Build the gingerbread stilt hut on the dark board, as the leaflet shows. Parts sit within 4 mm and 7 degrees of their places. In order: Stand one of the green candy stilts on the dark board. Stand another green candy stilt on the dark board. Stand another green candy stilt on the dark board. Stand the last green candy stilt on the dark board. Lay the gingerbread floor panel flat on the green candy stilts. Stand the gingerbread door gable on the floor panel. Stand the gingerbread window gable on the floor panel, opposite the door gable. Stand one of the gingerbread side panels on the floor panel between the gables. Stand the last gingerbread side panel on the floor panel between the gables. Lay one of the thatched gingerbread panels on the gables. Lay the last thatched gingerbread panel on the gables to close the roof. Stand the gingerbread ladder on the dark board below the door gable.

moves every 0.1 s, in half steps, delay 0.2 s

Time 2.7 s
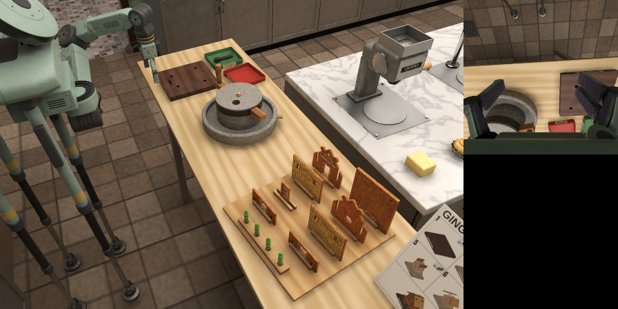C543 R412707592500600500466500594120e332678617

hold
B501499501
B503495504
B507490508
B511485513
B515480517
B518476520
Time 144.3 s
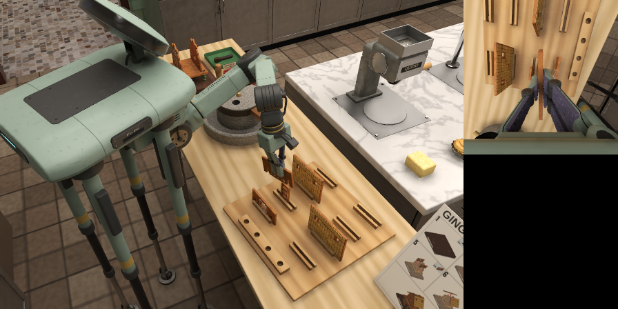C543 R526708460516598490423506436006e512676549

R471484595495488493500e430514590
R474486581495490493500e442520570
R481490567498490494500e455524554
R487492550499492496500
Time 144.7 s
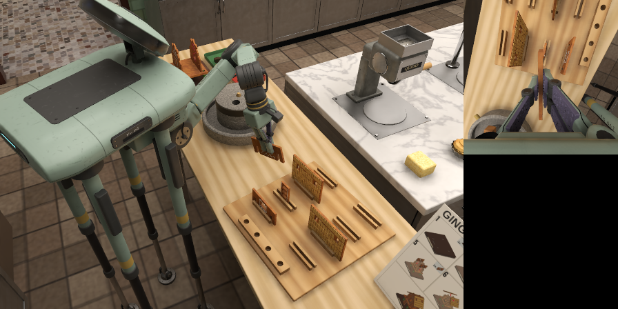C543 R519705480524596487429508430006e498678570

R492496533
R496498517499498498500
hold
hold
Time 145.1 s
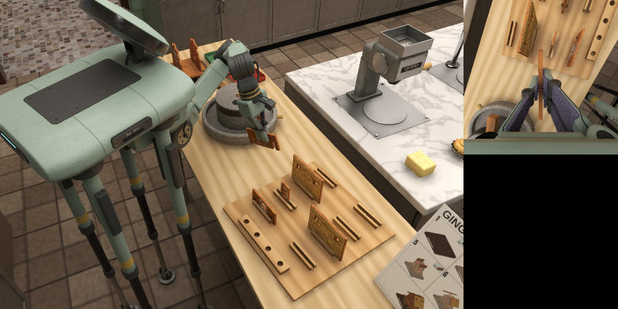C543 R517703490527595487433509427006e490682579

hold
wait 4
B498503500
B494509500
B487518500
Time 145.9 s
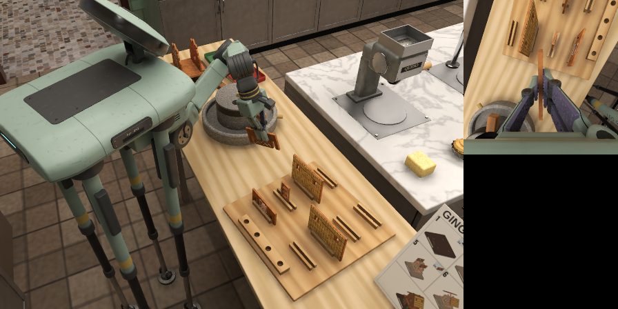C543 R517703490527595487433509426006e489683580

R496498500500500500500 B480527500
B475534500
B474537500
B475535500
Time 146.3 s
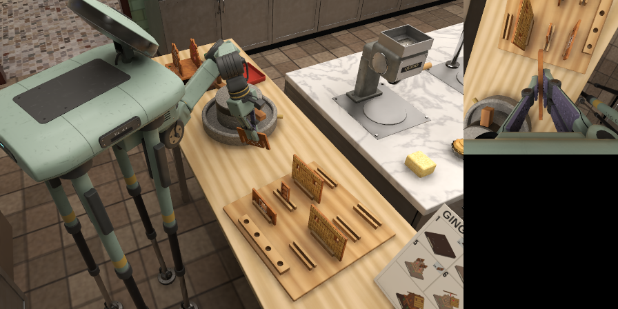C543 R506703491527595487433509426006e481683580

B477532500
B482524500
B488516500
hold
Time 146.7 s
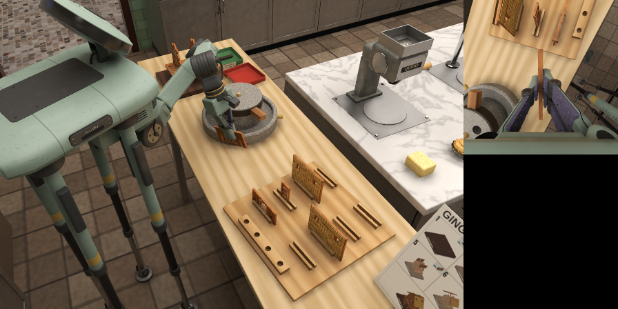C543 R487703494527595487433509426006e460683583

hold
hold
hold
hold
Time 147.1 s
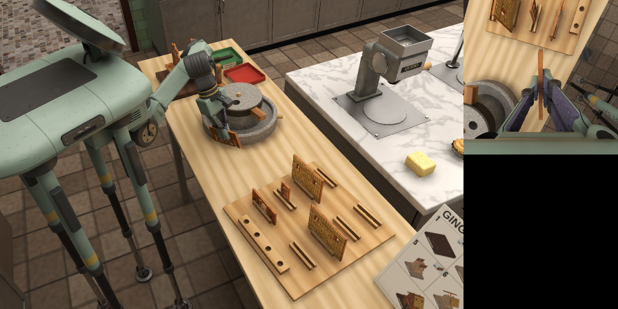C543 R486703494527595487433509426006e458683583

hold
R499500503
R495494515497498499500e470490516
R492488529497494497500e447486529
R488484546496490495500e440500539
